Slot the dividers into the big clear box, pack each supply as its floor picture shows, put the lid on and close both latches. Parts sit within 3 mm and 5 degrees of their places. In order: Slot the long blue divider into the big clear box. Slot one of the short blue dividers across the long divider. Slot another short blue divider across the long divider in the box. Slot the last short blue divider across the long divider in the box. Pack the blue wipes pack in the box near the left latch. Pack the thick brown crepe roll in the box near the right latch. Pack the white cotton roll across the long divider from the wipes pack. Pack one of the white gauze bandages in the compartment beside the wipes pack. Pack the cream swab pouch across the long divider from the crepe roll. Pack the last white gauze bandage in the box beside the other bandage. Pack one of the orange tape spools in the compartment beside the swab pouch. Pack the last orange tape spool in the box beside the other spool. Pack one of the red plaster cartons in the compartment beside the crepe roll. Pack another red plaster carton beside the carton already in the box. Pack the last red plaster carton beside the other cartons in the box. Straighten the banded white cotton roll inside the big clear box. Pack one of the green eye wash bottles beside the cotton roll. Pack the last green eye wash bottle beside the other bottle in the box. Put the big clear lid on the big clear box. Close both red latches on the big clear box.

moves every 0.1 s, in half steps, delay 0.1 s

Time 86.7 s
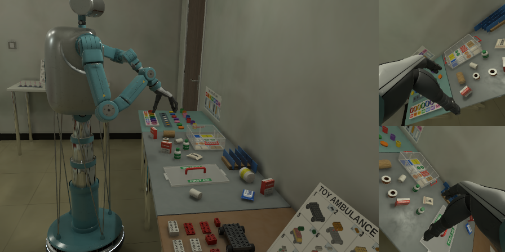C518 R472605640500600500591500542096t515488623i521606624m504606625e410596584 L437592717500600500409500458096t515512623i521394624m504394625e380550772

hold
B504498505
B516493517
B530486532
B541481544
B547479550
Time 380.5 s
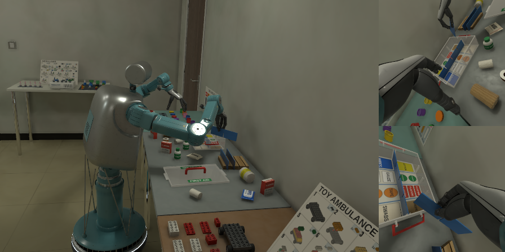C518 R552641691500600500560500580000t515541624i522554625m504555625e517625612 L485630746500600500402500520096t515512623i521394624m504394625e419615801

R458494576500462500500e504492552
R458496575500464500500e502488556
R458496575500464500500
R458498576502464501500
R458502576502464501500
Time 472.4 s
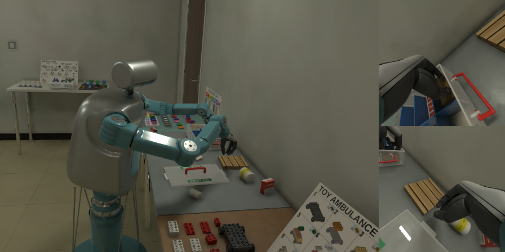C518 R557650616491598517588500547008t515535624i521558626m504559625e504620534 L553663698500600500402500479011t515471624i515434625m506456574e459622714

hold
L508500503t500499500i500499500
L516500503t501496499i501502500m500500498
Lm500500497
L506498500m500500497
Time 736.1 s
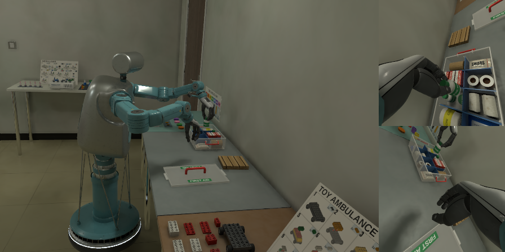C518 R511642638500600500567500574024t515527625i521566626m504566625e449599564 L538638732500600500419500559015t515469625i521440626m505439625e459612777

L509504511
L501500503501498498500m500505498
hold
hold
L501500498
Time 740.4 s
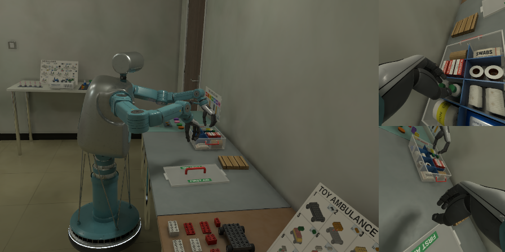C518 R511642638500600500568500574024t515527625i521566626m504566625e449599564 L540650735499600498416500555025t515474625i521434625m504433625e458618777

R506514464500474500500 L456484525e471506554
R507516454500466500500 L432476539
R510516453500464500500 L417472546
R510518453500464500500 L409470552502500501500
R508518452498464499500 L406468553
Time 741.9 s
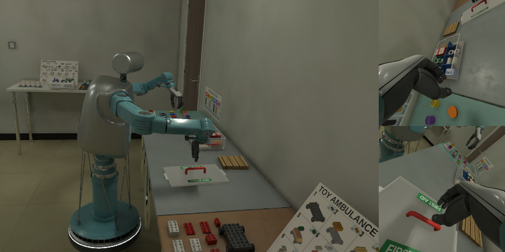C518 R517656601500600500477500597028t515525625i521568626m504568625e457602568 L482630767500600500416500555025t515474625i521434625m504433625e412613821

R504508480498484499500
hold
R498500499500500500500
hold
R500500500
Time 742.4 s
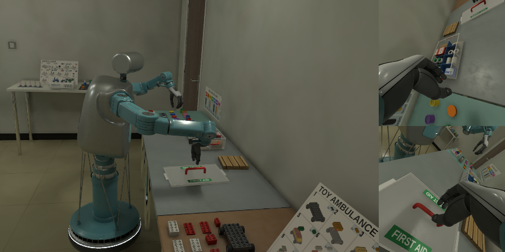C518 R517657599500600500473500596028t515525625i521568626m504568625e458602569 L482630767500600500416500555025t515474625i521434625m504433625e412613821

hold
hold
R502500501
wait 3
R500518500
R500538500
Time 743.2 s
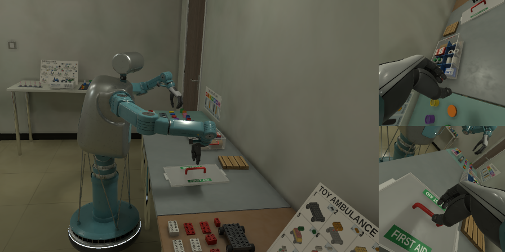C518 R518658599500600500473500596028t515525625i521568626m504568625e459603570 L482630767500600500416500555025t515474625i521434625m504433625e412613821

R500544500
R500538500
R500530500
R500524500498498499500
hold
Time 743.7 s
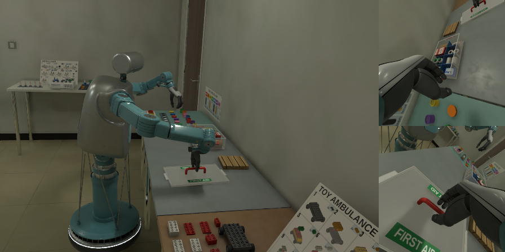C518 R518667599500600500472500596028t515525625i521568626m504568625e460606571 L482630767500600500416500555025t515474625i521434625m504433625e412613821

R500504500500500500500
hold
hold
Rt500504500i500496500m500497500
Rt500507500i500494500m500495500
Ri500494500
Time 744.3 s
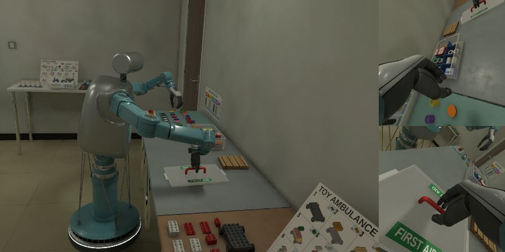C518 R518668599500600500472500596025t515527625i521566626m504567625e460606571 L482630767500600500416500555025t515474625i521434625m504433625e412613821

Rt500506500i500494500m500495500
Rt500505500i500494500m500495500
Rt500505500i500494500m500495500
Rt500505500i500493500m500495500
Rt500501500i500496500m500495500
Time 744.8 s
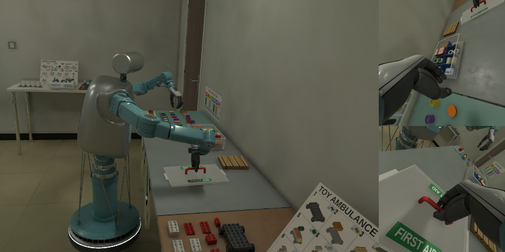C518 R518668599500600500472500596009t515535625i521558626m504559625e460606571 L482630767500600500416500555025t515474625i521434625m504433625e412613821

Rt500500499i500499499m500495500
Rt500507498i500495498m500499499
Rt501512497i499493498
Rt501515495i499491497m501499498
R502496501t501513496m501497499
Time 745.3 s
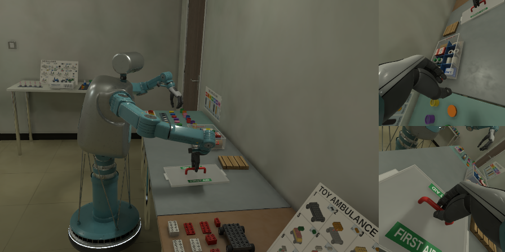C518 R518668599500600500472500596006t515536625i521556626m504558625e460606571 L482630767500600500416500555025t515474625i521434625m504433625e412613821

R501482503500504500500m500496498
R501464509500508500500
R504448531500518500500m500496498
R508440558500528500500
R511444582500536500500
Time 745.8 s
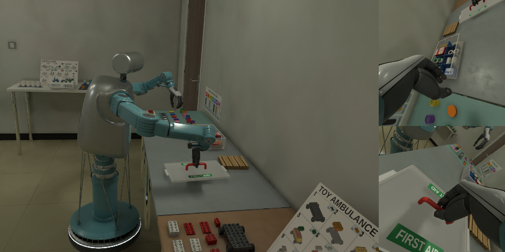C518 R519658606500600500485500599005t515537625i521555626m504557625e457603569 L482630767500600500416500555025t515474625i521434625m504433625e412613821

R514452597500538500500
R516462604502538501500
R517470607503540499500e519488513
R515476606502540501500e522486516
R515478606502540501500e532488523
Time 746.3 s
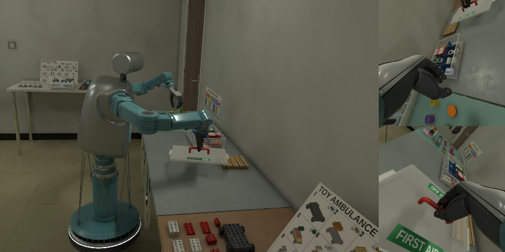C518 R522649630500600499517500599005t515537625i521555626m504557625e461600571 L482630767500600500416500555025t515474625i521434625m504433625e412613820

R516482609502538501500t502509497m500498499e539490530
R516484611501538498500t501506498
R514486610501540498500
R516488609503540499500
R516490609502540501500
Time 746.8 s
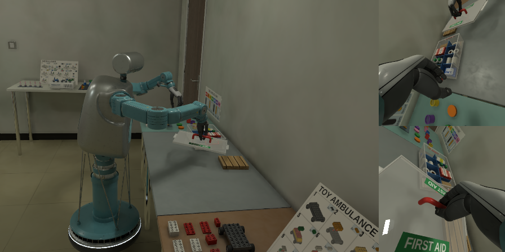C518 R526645659500600499550500587000t515542623i521552625m504555624e473597583 L482630767500600500416500555025t515474625i521434625m504433625e412613821

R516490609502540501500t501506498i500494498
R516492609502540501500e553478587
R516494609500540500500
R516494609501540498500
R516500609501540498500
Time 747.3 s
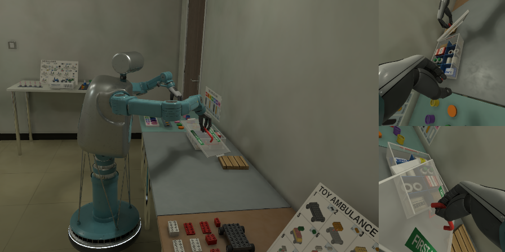C518 R531643688500600500577500563000t515542623i521552625m504555624e487593607 L482630767500600500416500555025t515474625i521434625m504433625e412613820

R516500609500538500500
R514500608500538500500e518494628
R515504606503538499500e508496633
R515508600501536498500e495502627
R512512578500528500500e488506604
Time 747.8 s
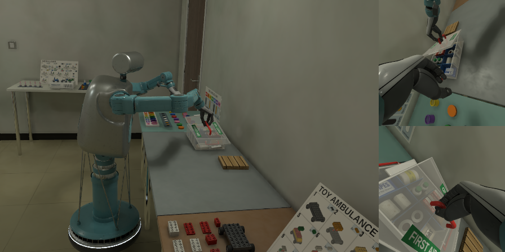C518 R535643717500600500594500533000t515542623i521551625m504555624e491592641 L482630767500600500416500555025t515474625i521434625m504433625e412613821

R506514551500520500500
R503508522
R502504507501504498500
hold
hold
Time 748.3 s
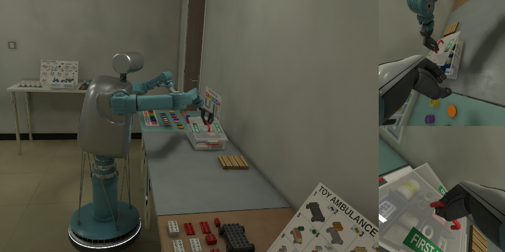C518 R536646726501600500598500521000t515542623i521551625m504554624e489594651 L482630767500600500416500555025t515474625i521434625m504433625e412613821

R498504499502498501500
R496510501
R495512503500498500500
R494512504
R496512505501498498500
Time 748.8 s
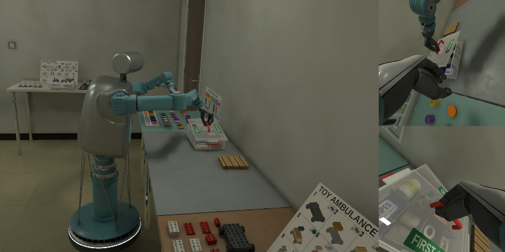C518 R535648727500600500598500522000t515542623i521551625m504554624e489595651 L482630767500600500416500555025t515474625i521434625m504433625e412613821

R498510506
R499510504
R498510506
R497508509
R497504514
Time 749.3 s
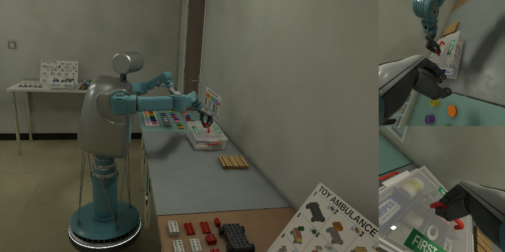C518 R535651728501600500597499522000t515542623i521551625m504554624e489597652 L482630767500600500416500555025t515474625i521434625m504433625e412613821

R497502516
R497500516
R499498510
R499498504
hold
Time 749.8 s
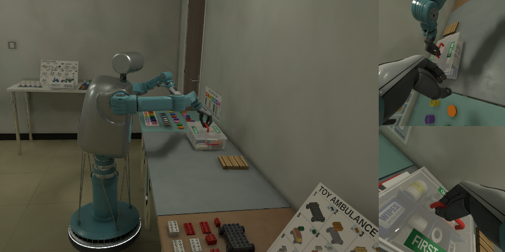C518 R534651732501600500597499522000t515542623i521551625m504554624e488597655 L482630767500600500416500555025t515474625i521434625m504433625e412613821

hold
R499500502
R501502504
R500502506
R500502506
R499506504
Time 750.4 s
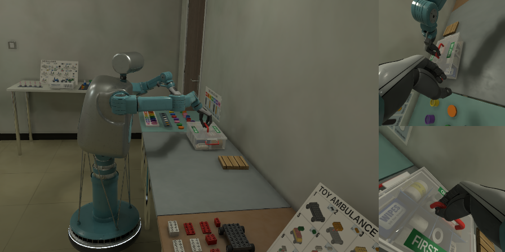C518 R534651732501600500597499522000t515542623i521551625m504554624e487597656 L482630767500600500416500555025t515474625i521434625m504433625e412613821

R499508502
R500506500
R500502500
hold
hold
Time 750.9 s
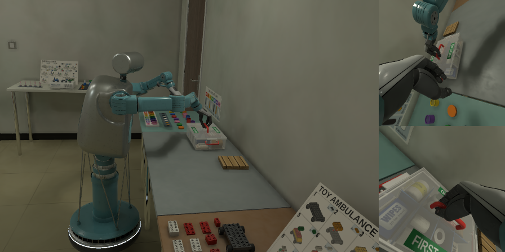C518 R534653733501600501597499522000t515541623i522552625m504555624e487598657 L482630767500600500416500555025t515474625i521434625m504433625e412613821

Rt501503499i500497499
R500500500t500499500i500499500
Ri500501500m500501500
Rt500498500i500502500m500502500
Rt500498500i500503500m500503500
Rt500495500i500507500m500506500
Rt500489501i500513500m500511501
Rt501487501i500513500m500511501
Rm500507502
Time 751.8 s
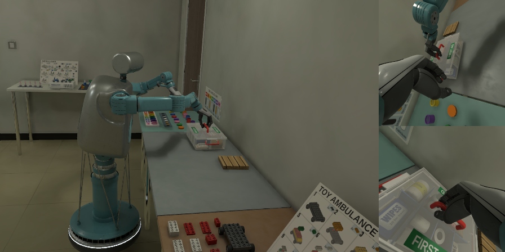C518 R534653733501600501597499522018t515532624i522564625m504566624e487598657 L482630767500600500416500555025t515474625i521434625m504433625e412613821

Rt501493501m500503501
Rt500495500
Rt500496500
hold
Rt500498500
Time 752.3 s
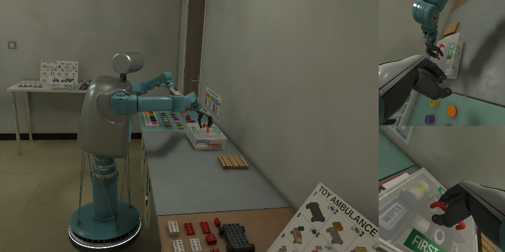C518 R534653733501600501597499522029t515524624i522568625m504568625e487598657 L482630767500600500416500555025t515474625i521434625m504433625e412613821

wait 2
Rt500500501
R503502499
R503506499
R503514499t500501500
R503522499
R501528498
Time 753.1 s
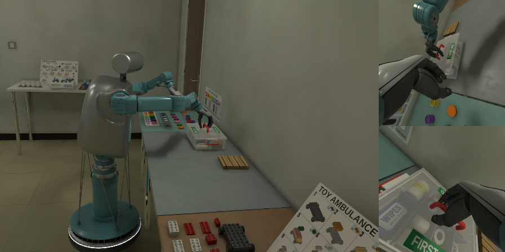C518 R534654733501600501597499522029t515524625i522568625m504568625e487599657 L482630767500600500416500555025t515474625i521434625m504433625e412613821

R501526498t500502500
hold
R503518499t500502500
R503506499498500499500
R503490499
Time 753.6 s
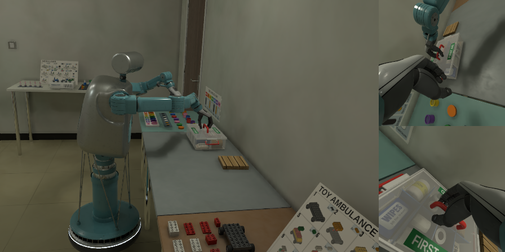C518 R534654733500600501597500523029t515524624i522568625m504568625e487599657 L482630767500600500416500555025t515474625i521434625m504433625e412613821

R503472499t500502500e500478500
R500456500e499468497
R500454500t500499500
R502456501t500499500
R503462499
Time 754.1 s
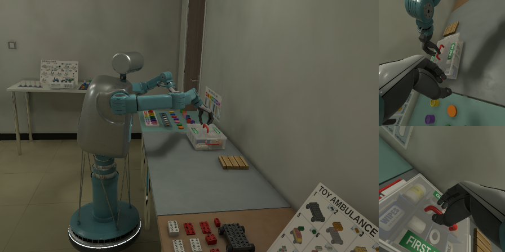C518 R534643733501600501597499522028t515525624i522568625m504568625e487593657 L482630767500600500416500555025t515474625i521434625m504433625e412613821

R500470500
R500482500
R500492500
hold
hold
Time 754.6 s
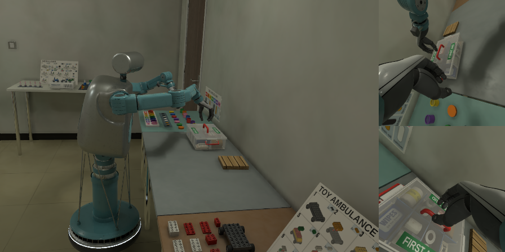C518 R534640733501600500597499523028t515525624i522568625m504568625e487591657 L482630767500600500416500555025t515474625i521434625m504433625e412613821

R503490486506500502500t500503500i499498500m500497500 L515514505489492503500t500495499i500501500m500503500
R506484468514500503500t500505500i499496500m500495500 L532526511480484504500t500493499i500503500m500505500
R512488445523500506500t500505500m500495500 L540532513473480506500m500505500
R515498429529500508500t500505500i500496500m500495500 L542534512471480505500i500504500m500504500
R516506421531500508500t500504500i500496500m500496500e512520384 L542536512471480505500i500504500
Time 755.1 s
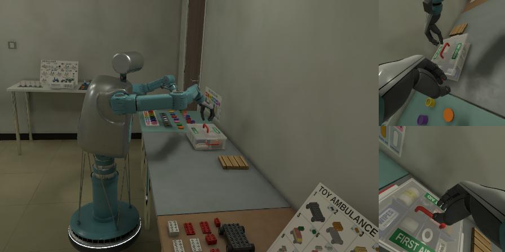C518 R536637723497599516597499522018t515530624i521564625m504563625e491593639 L490636769497598481410505543015t515467624i521437625m504439625e411617820

R516512421529500508500t500501500i500498500m500499500 L542536514471480505500t500499500i500501500
R515514423531500508500t500504499i500498500m500498500 L540536513472480503500t501495499i500502499m500502499
R517520423531500508500t500501500m500499500 L540536513472480503500t500501500i500499500m500501500
R517524423531500508500t500502500 L542536514471478505500t500497499i500502499m500501499
R517526425531500508500t500505499i500497499m500498499 L542538514471478505500t500497499i500503500m500501500
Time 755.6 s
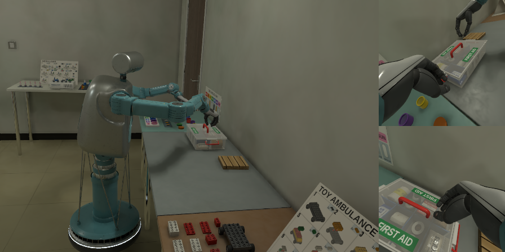C518 R541642701490589545598499522011t516534624i521561625m504560625e488602611 L502646772499588453403510521009t515465623i521440624m504441625e411624817

R517528425532500506500t500499500i500499500m500501500e470530420 L540538513471480505500
R516532427530500506500m500501500e465530427 L540536513471480505500m500501500
R513536429529500508500 L540536511471480505500t500504502i500498501m500498501
R513540430531500508500 L540538511471480505500
R513546435531500508500 L540540513471478505500t500504501m500498500
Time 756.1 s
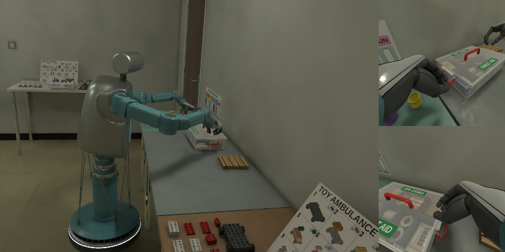C518 R544649685485574566598500522012t515533624i521560625m504561625e479612593 L512655774505574433400508502010t515465624i521440625m504440626e415633813

R513552441531500508500 L540538513471478505500
R512558451530502506500 L539538511471480505500
R509560461528502505500 L539538511473480506500
R504552474523500506500 L535534510475482504500
R502540488516500503500 L527528507480484504500
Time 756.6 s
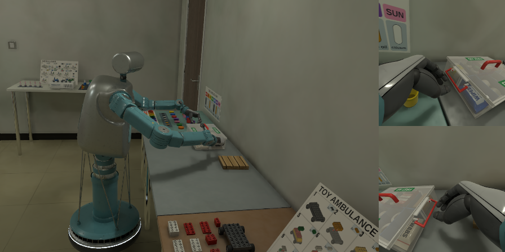C518 R547663673482553583598500521012t515533624i521560625m504561625e472628590 L523664777515555418402501482012t515467624i521440625m504439625e420641805

R501522498508500501500 L515518505489490503500
L506506502
hold
hold
hold
hold
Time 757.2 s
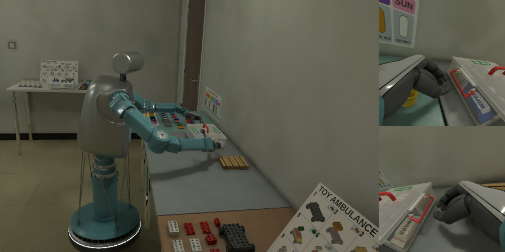C518 R547666673482550585598500521012t515533624i521560625m504561625e471631591 L525666777519551416402499478012t515467624i521440625m504439625e421642803

R497506516 L503506484499500497500
R493514534500498500500 L504514468499502497500
R492520542 L507520460
R492520537 L508518463
R495506521 L505506479
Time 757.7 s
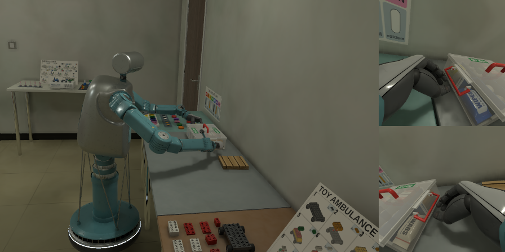C518 R545669681481550584598500522012t515533624i521560625m504561625e472634595 L526670769518550415402500479012t515467624i521440625m504439625e422645801

R498490506 L500490494
R503478492 L498478506
R501472490e504476487 L497472509
R500470494e504476487 L497470508
R501472496i501501501 L499472504
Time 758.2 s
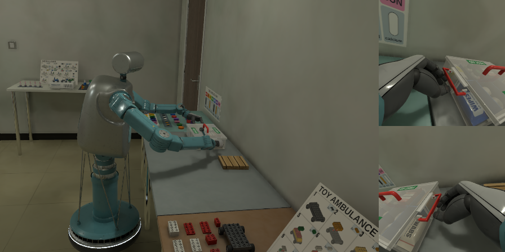C518 R546664680481550584598500522012t515533624i521560625m504561625e473630593 L526664771518550415402500479012t515467624i521440625m504439625e421643802

R499474502 L501472498
R498472506 L502472494
R497476508 L503476492e501486511
R498478512i500500499 L502480488
R497488514 L503488486
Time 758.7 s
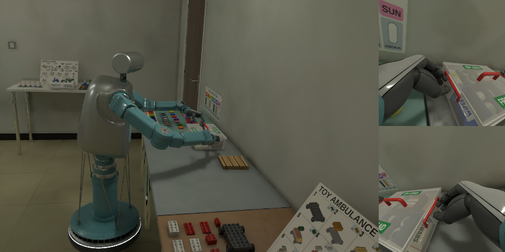C518 R545658682481551584598500521012t515533624i521560625m504561625e474626591 L526658769518550416402500479012t515467624i521440625m504439625e422640805

R497492516 L503494484
R494496519 L502496482
R493498521i500502501 L503498480
R494498519502498501500 L502498482
R495496515 Li501496501
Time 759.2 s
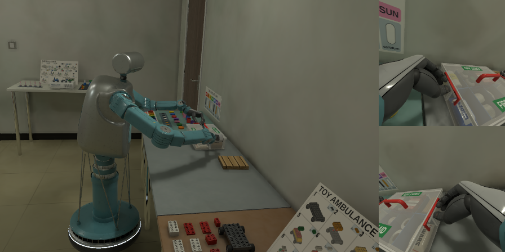C518 R545658683482551584598500521011t515533624i520557624m504561625e474625592 L527658768519551416402500478011t515467624i520443624m504439625e422640805

R496496505t501503499i501503501m500499500 L497498495
R498496493t501507498i501501500m500498499 L496496507i502495502
R503494480t500500501i501503501m500499500 L493494521i502495502
R506490468t500498501m500501500 L494490532
R507490466 L493490534i500501500
